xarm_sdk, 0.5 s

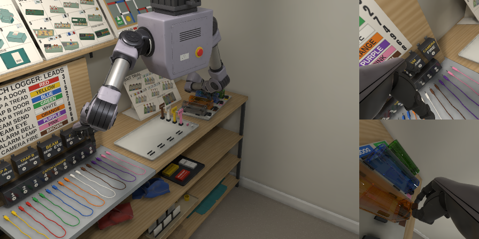R 287 -566 96, -35 -16 -92, 11 -98 13, 4, tips 16 33 124, 22 60 125, 5 44 66, -12 42 59, -27 39 53. L 246 377 204, 0 0 -100, -100 0 0, 96, tips 15 12 123, 26 -105 124, 5 -106 125, -16 -106 122, -40 -102 103. Base. Camera -1064 967 1060, 65 -59 -49, -68 -73 -2
right.set_servo_cartesian([286.8, -566.1, 95.7, 171.7, 21.4, 3.3])
right.set_gripper_position(35)
right.move_thumb(16.2, 33.0, 124.3)
right.move_index(21.6, 59.6, 125.3)
right.move_middle(5.0, 44.3, 65.8)
right.move_ring(-11.6, 41.6, 58.8)
right.move_little(-27.5, 39.0, 53.0)
left.set_servo_cartesian([245.6, 376.7, 204.1, -180.0, 0.0, -90.0])
left.set_gripper_position(850)
left.move_thumb(15.0, 12.0, 123.1)
left.move_index(25.9, -105.4, 124.4)
left.move_middle(5.0, -106.2, 125.3)
left.move_ring(-16.1, -106.3, 121.7)
left.move_little(-39.7, -102.0, 103.2)
base.move(0.0, 0.0, 0.0)

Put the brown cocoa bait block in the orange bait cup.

right.set_servo_cartesian([289.2, -565.2, 92.1, 169.5, 28.4, 2.4])
right.set_gripper_position(0)
right.move_thumb(17.5, 38.6, 122.9)
right.move_index(20.5, 54.7, 123.8)
right.move_middle(5.0, 44.3, 65.3)
right.move_ring(-11.7, 41.6, 58.9)
right.move_little(-27.7, 38.9, 53.1)
